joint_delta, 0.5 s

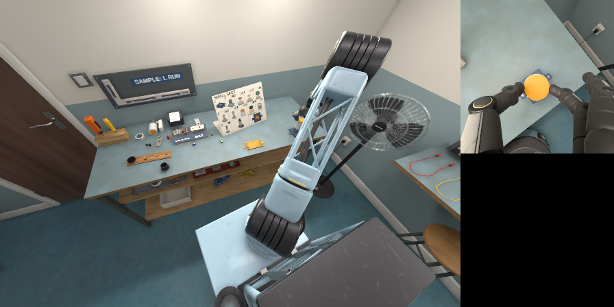R joints 57 43 4 94 4 16 78, 567 -679 134, 31 -34 -89, -72 -69 1, 47, tips 0 -37 176, 30 95 176, 0 33 177, -30 94 176. Torso joints 563. Base. Camera 8 170 857, 55 -27 -79, -43 -90 0

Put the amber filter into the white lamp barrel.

R501502501499500499499508t500496500i500503499m500506500r500502499 B500500500
